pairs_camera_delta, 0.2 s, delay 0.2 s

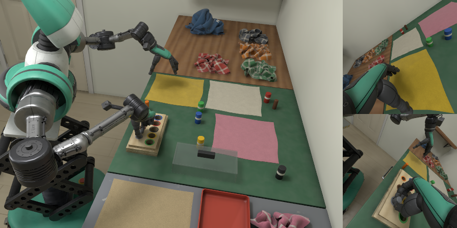R -120 67 1137, -6 79 61, 14 -60 79, 10, tips 16 33 124, 23 58 125, 6 58 125, -10 43 56, -22 42 51. L -39 -196 1420, -5 80 60, -99 6 -16, 96, tips 15 12 123, 21 -106 124, 4 -106 125, -13 -107 122, -28 -104 102. Base. Camera 1643, 5 -79 -60

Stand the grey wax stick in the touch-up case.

R: position x=+0 y=+0 z=+0 grip=+2 thumb thumb_x=+0 thumb_y=-1 thumb_z=+0 index index_x=+0 index_y=+1 index_z=+0 middle middle_x=+0 middle_y=+1 middle_z=+0 ring ring_x=+0 ring_y=+0 ring_z=+0 little little_x=+1 little_y=-1 little_z=+0 | L: position x=+0 y=+0 z=+0
